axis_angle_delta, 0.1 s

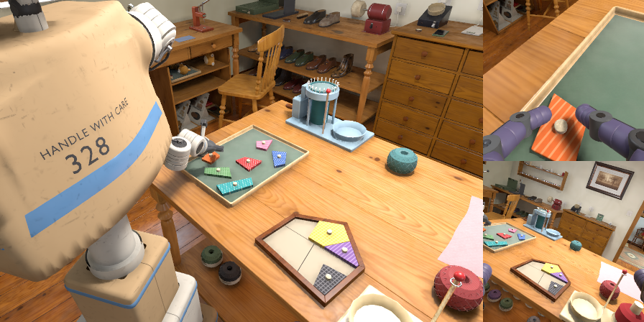R 371 -261 336, 14 99 -7, 95 -11 28, 126, tips 0 -74 146, 0 74 147. L 23 537 53, -8 79 -61, 99 11 0, 21, tips 0 19 146, 0 -19 147. Base. Camera 449 -389 724, -26 77 -59, 95 30 -3

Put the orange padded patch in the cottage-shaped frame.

right position: 0.0 0.0 0.0; rotation: -0.48 -0.88 0.02 0.1
left position: -0.4 -0.2 -0.5; rotation: 0.02 0.05 1.00 1.2; gripper: 2.1; thumb: 0.0 0.0 0.0; index: 0.0 0.0 0.0
base: 0.0 0.0 0.0
